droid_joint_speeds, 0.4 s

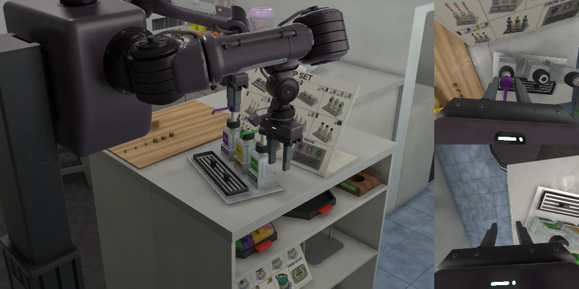R joints 101 32 -119 97 -66 6 156, 491 -156 159, 0 0 -100, 4 100 0, 40. L joints 98 11 -125 50 -69 27 -67, 638 168 188, 0 0 -100, -31 -95 0, 34. Torso joints 817. Base. Camera -426 -934 783, 60 67 -43, 74 -67 -1

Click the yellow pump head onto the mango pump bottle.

[0.00, 0.00, 0.00, 0.00, 0.00, 0.00, 0.00, 0.63, 0.02, 0.00, 0.00, 0.00, -0.01, 0.01, 0.00, 0.58, 0.000, 0.000, 0.000, 0.000]
